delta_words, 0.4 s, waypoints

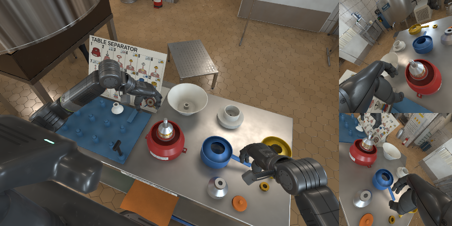R 260 616 255, 0 100 1, -13 -1 99, 26, tips 15 26 124, 24 67 125, 7 67 125, -10 41 66, -21 40 59. L -79 617 499, 2 100 -4, -92 1 -39, 51, tips 15 -14 125, 24 -80 126, 6 -80 125, -10 -40 65, -22 -39 59. Base. Camera 810, 1 79 61, 100 -1 0

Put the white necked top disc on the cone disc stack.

R right 1 open 1t500500500i501501500m500500500r500500499l500500499 L left 75 down 42 away 56 tipaway 1 close 7t500497500i500503500m500504500r500500500l501500500 B500500500
